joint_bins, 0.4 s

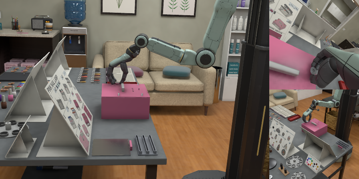R joints 11 8 101 -3 -72 5, 625 -94 135, 0 0 -100, 96 -26 0, 26, tips 14 33 147, 28 80 149, 5 78 149, -17 78 145. Torso joints 733. Base. Camera 698 1608 577, -10 -96 -27, -100 9 4

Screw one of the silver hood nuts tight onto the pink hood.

132 128 127 138 130 113 66 128 128 128 128 129 128 128 128 128 128 128 128 128 128 128 128
